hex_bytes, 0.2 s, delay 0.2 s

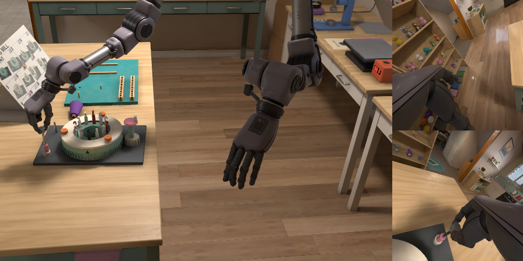R -517 821 1242, -4 100 -3, -69 -5 -72, 2, tips 14 34 124, 21 58 125, 5 44 67, -12 41 59, -27 39 54. L 131 620 793, 0 100 0, 62 0 78, 96, tips 15 12 123, 26 -105 124, 5 -106 125, -16 -106 122, -40 -102 103. Base. Camera 947, 2 55 84, 100 -3 0

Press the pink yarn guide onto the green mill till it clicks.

7F88037E2800800800FFF80B8157F38007EA7F480080080080080080080080D7F5800800800800800800000800800800800800800800800800800800800800800800800800800
